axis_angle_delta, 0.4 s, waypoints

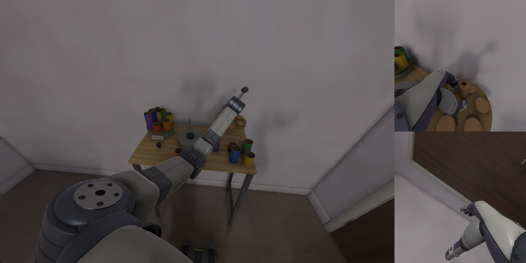R 537 -245 412, 88 47 11, 46 -88 5, 96, tips 15 -12 123, 21 106 124, 4 106 125, -13 107 122, -28 104 102. L 804 365 186, 67 -11 -74, -16 -99 0, 19, tips 15 -29 124, 24 -63 125, 6 -64 125, -10 -41 57, -21 -40 52. Head 41 37. Camera 117 56 588, 61 52 -60, 65 -76 0

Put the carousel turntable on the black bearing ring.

right position: -0.1 0.1 0.0; rotation: -0.51 -0.22 -0.84 0.1
left position: -8.1 3.5 4.8; rotation: 0.00 -0.03 1.00 4.4; gripper: 0.4; thumb: 0.3 -2.8 -1.0; index: -0.2 1.3 -0.5; middle: -0.1 1.5 -0.6; ring: -0.1 -0.1 -0.1; little: 0.0 0.0 0.0
